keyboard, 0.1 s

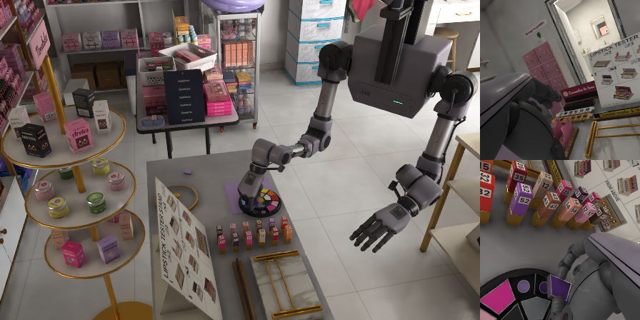R 55 1066 1197, 4 99 13, -54 13 -83, 11, tips 15 28 108, 22 63 110, 5 44 63, -12 43 56, -28 40 51. L 361 880 846, -53 84 -13, 63 50 60, 96, tips 15 12 123, 26 -105 124, 5 -106 125, -16 -106 122, -40 -102 103. Base. Camera 1102, 0 58 81, 100 0 0

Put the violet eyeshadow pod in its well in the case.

R> d1 f2 s2 x11
